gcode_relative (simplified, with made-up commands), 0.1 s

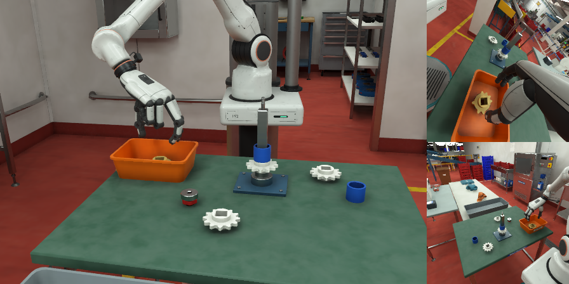R 478 -262 117, 0 -1 -100, 35 94 0, 91, tips 21 10 177, 34 123 178, 9 123 178, -14 57 93, -30 56 84. Base. Camera 1603 38 517, -93 -11 -35, -11 99 -2

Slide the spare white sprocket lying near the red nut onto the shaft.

G91 G1 X16.2 Y12.4 Z1.1 A0.0 B0.1 C-0.5 S92.1
